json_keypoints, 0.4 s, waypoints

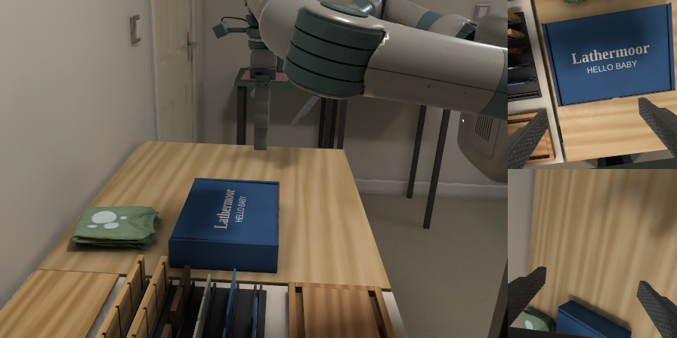R 542 -346 209, 56 1 -83, -83 0 -56, 128. L 564 51 262, 0 1 -100, 0 -100 -1, 128. Base. Camera 539 981 557, 4 -93 -37, -100 -5 3
{"right": {"points": [474.2, -347.6, 308.6, 603.0, -346.3, 251.3, 480.8, -346.6, 167.7]}, "left": {"points": [564.6, 50.5, 381.6, 564.3, -22.5, 261.2, 564.6, 125.0, 262.0]}, "base": [0.0, 0.0, 0.000]}

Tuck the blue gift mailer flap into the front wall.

{"done": true}
